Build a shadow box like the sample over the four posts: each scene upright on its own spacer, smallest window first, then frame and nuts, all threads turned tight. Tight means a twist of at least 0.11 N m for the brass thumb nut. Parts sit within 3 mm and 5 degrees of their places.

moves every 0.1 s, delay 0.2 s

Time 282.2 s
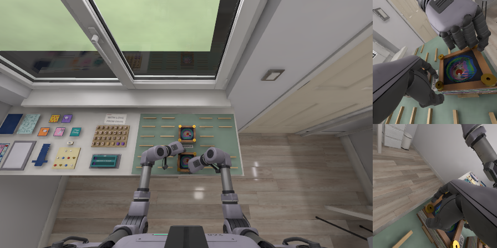C569 R512713257496600498409496458026t515518624i523575626m505544574r489540566l473537559e550652196 L487713283504600502409504458026t515482624i523426626m505457574r489460566l473462559e448653198 E500569

R500500496500492500500i499494500 L501501497500491500500
R500500498500489500500t500504500i499495500 L500500498500487500500t500496500i500504500
R500500500500484500500t500501500i500497499 L499500499500481500500t500496500i500502500
R500500500500480500500t500507499i499491498m500500499r500500499l500500499 L500500499500476500500t500498500i500504499
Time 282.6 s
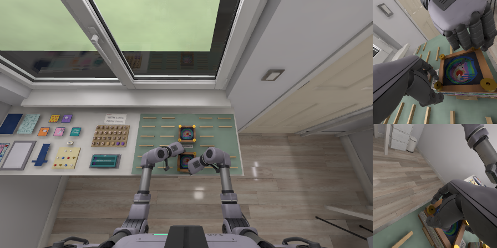C569 R512713256496600498413496451019t515522624i522569626m505544574r489540566l473537559e549652196 L488713282504600502414504450020t515479624i522431626m505457574r489460566l473462559e449652196 E500569

R499500500500481500500t500501500i500500499m500500501r500500501l500501500 L500500499500478500500t501489498i499512497m500500498r500499498l500500499
R499500500500486500500t500502500i500499500m500500501l500501500 L500500500501483500500t500498500i500499500m500499500r500500501l500500501
R499500501499493500500t500499500i500504501r500500501l500500501 L500500500501491500500m500500501r500500501l500500501
Lt499504501m500500501
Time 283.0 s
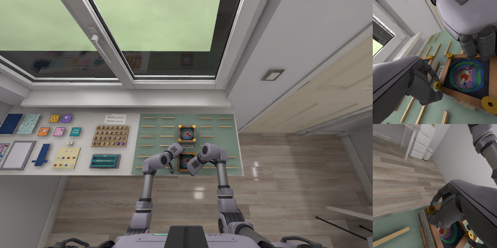C569 R512713256497600497429496430013t515526624i522565625m505544574r489540566l473538559e545652201 L488713282503600503433504426010t516472624i522437625m505457573r489460565l473462559e452651188 E500569

R500500500500500500500
hold
Rt500501500i500498500 Lt500498500i500501500
R500500500500502500500t500504500i499495500 L500500500499502500500t500495500i499505500
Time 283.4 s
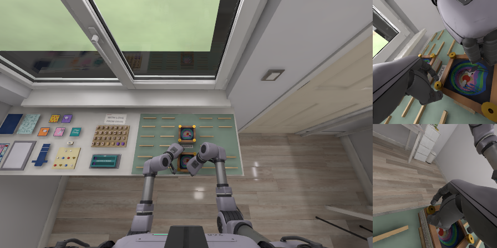C569 R512713256497600497432495427015t515525624i522567626m505544575r489540566l473538560e544652203 L487713282503600504437505423015t515475624i522432626m505456574r489460566l473462560e454650186 E500569

R500500501500505500500 L500500500499505500500
R501500501500514500500t500504500 L499500500500515500500t500498500i500501500
R502500501500524500500i500496499m500500499r500500499l500500499 L499500500500526500500t501490497i499509497m500500499r500500499l500500499
R503500500500538500500t501510498i499488496m500500497r500500497l500500498 L500500501500540500500t502483495i499516494m500500497r500500497l500500497
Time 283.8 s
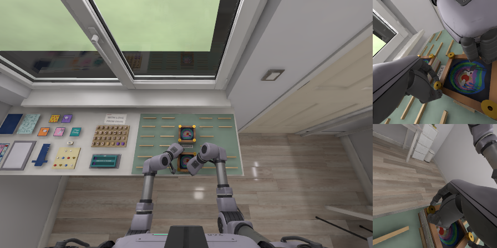C569 R512713256497600497428495431009t515529624i522563626m505544575r489540566l473538560e545653202 L488713282503600503432504426009t515470624i522436626m505456574r489460566l473462560e453650187 E500569

R503500500501549500500t502514496i499483494l500500497 L500500502500551500500t502480493i498521492
R503500500501554500500t502510497i499487496m500500497r500500497 L500500502500558500500t502479493i498521492m500500497r500500497l500500497
R502500500501554500500t502510497i499486496m500500497r500500497l500500498 L501500502499558500500m500500497r500500497l500500498
R501500499500555500500i499487496m500500497r500500497l500500498 L502499502499559500500t503482493i498520492m500500497r500500497l500500498
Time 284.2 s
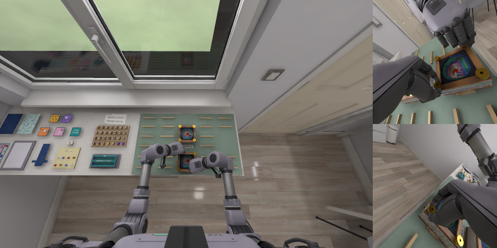C569 R513713256496600499402496483006t514532624i522562625m505544572r489540564l473538557e552652191 L488713282504600501402504480005t515467623i522437625m505456571r489460564l473462557e447653200 E500569

R501500499501554500500t502508498i499489496m500500497r500500497l500500498 L503499502499558500500t504484495i499517494m500500497r500500497l500500498
R501500499501544500500t502506499i499492498m500500497r500500497l500500498 L503499500499546500500t504487496i499514495m500500497r500499497l500499498
R500500499501532499500t502504499i499494498m500500497l500501498 L503499499499534500500t503489497i499512496m500500497l500499498
R500500500501517499500t502503500i499496499r500501499 L502499499499519500500t502491497i499510497m500500497r500499498l500499498
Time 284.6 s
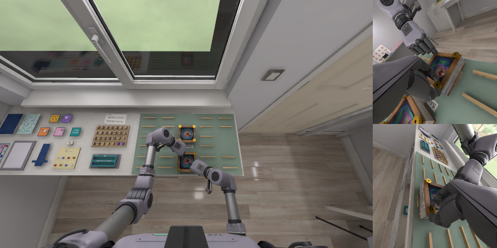C569 R514713256496600502418496556007t514531624i522561626m505544568r489540560l473538555e552645171 L488713282504600498419504558005t515467624i522437625m505456568r489460560l473462554e451651224 E500569

R500500500501506500500t502502500i500497499r500501500 Lt501493498i499506498m500500497r500499498l500499498
Ri500498499m500500502r500501502l500500501 L501500500500501501500t501495499i500504499m500499498
Rt501502499m500500503r500500503l500500502 Lt501498499i500502499m500499500r500499500l500499500
Rt501501499m500500504l500500503 Lt500497499m500500502r500500502l500500502
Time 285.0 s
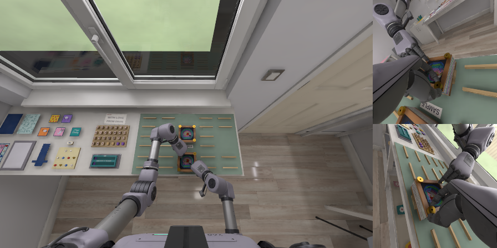C569 R514713256497600503432495573009t515529625i522562626m505544566r488541559l473539553e547641164 L489713282503600497435505576006t515468624i522438625m505456564r488458557l472461552e454649231 E500569

Ri500498500r500499503 Lm500501503
Rt501505499i500496499r500500501 Lt500494499i500505499r500501502l500501502
R500500500500499500500t501503500i500498500 L501500500500499500500t500497500i500502500m500500501r500500501l500501500
R501500500500497500500t500500501i500500499m500500499r500500499l500500499 L500500500500497500500t501500500i500499500m500499498r500500499l500500499
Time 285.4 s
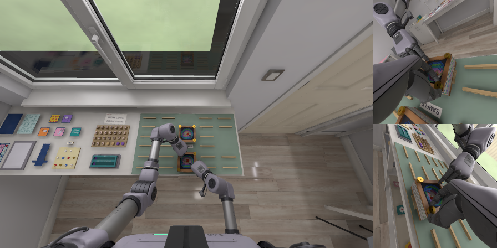C569 R514713256497600503432495573009t515529624i522562626m505544570r489541562l473539556e547641164 L489713282502600497435504576007t515469624i522437625m505456566r488458558l472461553e455649231 E500569

R501500500500491500500t500499500i500501500r500500499 L500500500500490500500t500501500
R501500500500481500500t500499500i500501500 L499500500500480500500t500501500i500499500l500499499
R500500500500469500500t500498500i500501500 L498500500500468500500t500501500i500499500
R500500500500457500500t500498500i500501500 L497501500500454500500t500501500i500498500
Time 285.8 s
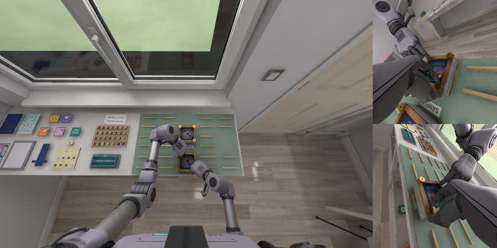C569 R514713256496600503425495566010t515529624i522563626m505544569r489541561l473539556e548642165 L489713282503600497427504568010t515470624i522436625m505455564r488458558l472461553e454650230 E500569

R500500501499448500500t500497500i500503500 L497501500501444500500t500502500i500498500
R499500502499445500500t500498500i500502500 L497500499501442500500t500503500m500501503r500500502l500501502
R499500502499445500500t500499500 L498500498501442499500t500503500m500501505r500501505l500501504
R498499501499445500500i500501500m500500502r500500502l500499502 L499500498501441499500m500501507r500501506l500501504
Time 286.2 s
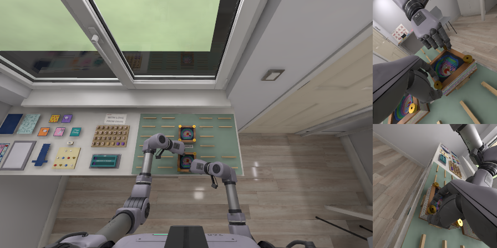C569 R514713256496600501400496508014t515526624i522566626m505544569r489541561l473539556e554648179 L488713282503600499400503507012t515472624i522434625m505455564r488458558l472460552e448653215 E500569

R497499499499452500500m500500504r500499503l500499503 L500499499501448500500i500499500m500500506r500501505l500501504
R497499500499461500500r500499504 L500499499501458500500m500500504l500501503
R498500499499475500500m500500503l500500502 L500500500501473500500m500500503r500500502
Ll500500501
